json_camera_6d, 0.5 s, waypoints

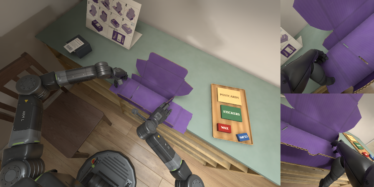R 95 123 825, 0 19 98, 73 -67 12, 96, tips 15 -37 106, 21 129 108, 3 132 107, -13 108 122, -30 124 85. L -126 -73 878, -8 51 85, -61 65 -45, 66, tips 15 -6 124, 21 -87 125, 4 -87 125, -12 -88 122, -28 -90 109. Base. Camera 1602, 5 -40 -91
{"right": {"position": [0.095, 0.123, 0.825], "rotation": [-0.683, -0.717, 0.140, 0.731, -0.671, 0.124], "gripper": 0.096, "thumb": [0.015, -0.037, 0.106], "index": [0.021, 0.129, 0.108], "middle": [0.003, 0.132, 0.107], "ring": [-0.013, 0.108, 0.122], "little": [-0.030, 0.124, 0.085]}, "left": {"position": [-0.126, -0.073, 0.878], "rotation": [0.786, 0.559, -0.265, -0.614, 0.650, -0.448], "gripper": 0.066, "thumb": [0.015, -0.006, 0.124], "index": [0.021, -0.087, 0.125], "middle": [0.004, -0.087, 0.125], "ring": [-0.012, -0.088, 0.122], "little": [-0.028, -0.090, 0.109]}, "base": [0.000, 0.000, 0.000]}

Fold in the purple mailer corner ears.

{"right": {"position": [0.091, 0.129, 0.830], "rotation": [-0.674, -0.724, 0.147, 0.738, -0.648, 0.191], "gripper": 0.096, "thumb": [0.015, -0.037, 0.106], "index": [0.020, 0.130, 0.108], "middle": [0.006, 0.131, 0.108], "ring": [-0.012, 0.106, 0.122], "little": [-0.031, 0.125, 0.084]}, "left": {"position": [-0.128, -0.068, 0.886], "rotation": [0.785, 0.556, -0.272, -0.613, 0.635, -0.470], "gripper": 0.071, "thumb": [0.015, -0.006, 0.124], "index": [0.021, -0.087, 0.126], "middle": [0.004, -0.099, 0.127], "ring": [-0.012, -0.088, 0.122], "little": [-0.028, -0.090, 0.109]}, "base": [0.000, 0.000, 0.000]}
